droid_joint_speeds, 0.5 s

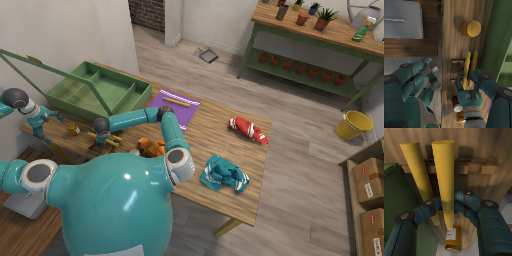R joints 97 19 -72 108 56 -89 -45, 393 134 43, 29 21 -93, -86 49 -16, 15, tips 0 -17 145, 12 15 146, -12 16 147. L joints 118 109 -71 135 -65 87 24, 348 297 233, 12 -7 -99, 86 -49 14, 84, tips 0 52 146, 12 -50 147, -12 -50 147. Torso joints 417. Base. Camera -241 -169 1021, 56 -16 -81, -15 -98 9

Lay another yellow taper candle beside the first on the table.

[0.09, 0.13, 0.17, 0.25, 0.19, -0.18, 0.08, 1.00, 0.000, 0.000, 0.000, 0.000, 0.000, 0.000, 0.000, 0.000, 0.000, 0.00, 0.00, 0.00, 0.00, 0.00, 0.00, 0.00, 0.33, 0.000, 0.000, 0.000, 0.000, 0.000, 0.000, 0.000, 0.000, 0.000, 0.000, 0.000, 0.000, 0.000]
